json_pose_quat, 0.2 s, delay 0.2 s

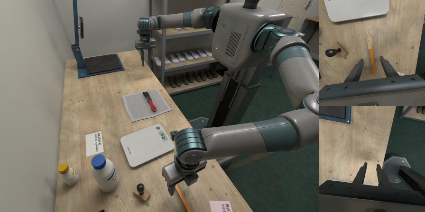R 506 -315 112, 0 0 -100, -100 0 0, 36. L 671 489 54, 0 0 -100, -100 -7 0, 63. Base. Camera 832 652 644, -30 -67 -68, -92 40 2
{"right": {"position": [0.506, -0.315, 0.112], "rotation": [0.000, -0.706, 0.708, 0.000], "gripper": 0.036}, "left": {"position": [0.671, 0.489, 0.054], "rotation": [0.001, 0.732, -0.681, -0.003], "gripper": 0.063}, "base": [0.000, 0.000, 0.000]}

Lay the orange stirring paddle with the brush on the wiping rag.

{"left": {"position": [0.672, 0.488, 0.014], "rotation": [0.000, 0.732, -0.681, -0.002]}}
